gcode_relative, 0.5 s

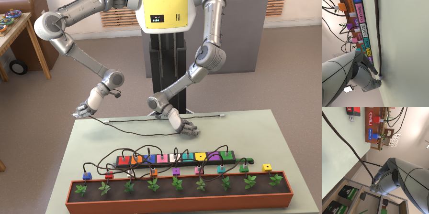R 540 -428 173, 0 -88 -47, 100 0 0, 1, tips 16 38 135, 18 61 136, 7 49 67, -12 47 60. L 530 106 21, -3 89 -46, -100 -3 0, 9, tips 16 -33 134, 17 -68 136, 7 -48 80, -11 -44 71. Base. Camera 1483 -14 995, -76 -3 -65, 1 100 -6

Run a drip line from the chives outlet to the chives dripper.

T1 G91 G1 X-0.6 Y0.2 Z0.5 A0.0 B0.0 C0.0 S0.0
T1 M100 (thumb) 1.9 -0.3 0.1
T1 M100 (ring) 0.0 0.0 1.1
T2 G91 G1 X-0.3 Y-0.3 Z-13.4 A0.0 B0.0 C0.0 S5.6
T2 M100 (thumb) 0.6 -2.5 0.1
T2 M100 (index) 0.3 4.1 -0.2
